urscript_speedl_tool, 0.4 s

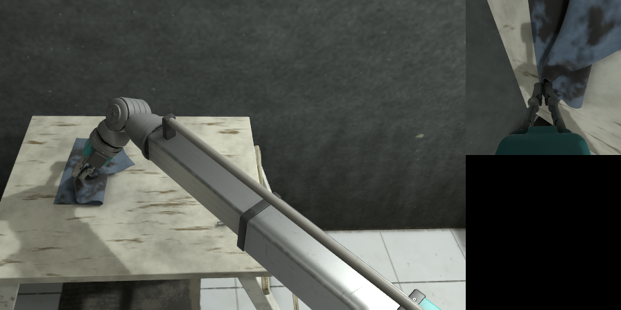R -285 754 746, -60 80 -6, 80 60 -1, 2. Camera 1524, 4 67 74, 100 -6 0

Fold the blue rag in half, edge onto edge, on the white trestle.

speedl(in_tool([-0.001, -0.004, 0.071, -0.62, 0.07, 0.01]), a=5)
rq_move(255)
